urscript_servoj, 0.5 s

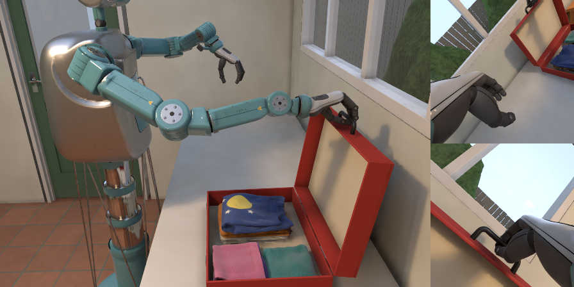R joints 58 29 -32 54 21 -19 22, 763 -358 411, 71 -2 -70, 70 -2 71, 0, tips 15 42 122, 19 51 124, 4 48 123. L joints 76 53 -63 116 63 -79 41, 481 200 423, 0 0 -100, -95 31 0, 41, tips 15 -19 124, 21 -75 125, 4 -75 125. Torso joints 460. Base. Camera 340 -1284 749, 4 92 -38, 100 -6 -5
servoj([1.0150, 0.5063, -0.5585, 0.9435, 0.3609, -0.3268, 0.3839]) # right
rq_move(255) # right
set_thumb([0.015, 0.042, 0.122]) # right
set_index([0.019, 0.051, 0.124]) # right
set_middle([0.004, 0.048, 0.123]) # right
servoj([1.3306, 0.9206, -1.0950, 2.0294, 1.1038, -1.3851, 0.7192]) # left
rq_move(145) # left
set_thumb([0.015, -0.019, 0.124]) # left
set_index([0.021, -0.075, 0.125]) # left
set_middle([0.004, -0.075, 0.125]) # left
set_torso([0.460])
set_base([0.000, 0.000, 0.0000])

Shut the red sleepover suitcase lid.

servoj([0.8662, 0.5746, -0.4617, 1.2192, 0.2844, -0.4564, 0.4521]) # right
set_thumb([0.019, 0.065, 0.110]) # right
set_index([0.019, 0.032, 0.114]) # right
set_middle([0.005, 0.040, 0.119]) # right
rq_move(146) # left
set_base([0.000, 0.000, -0.0001])
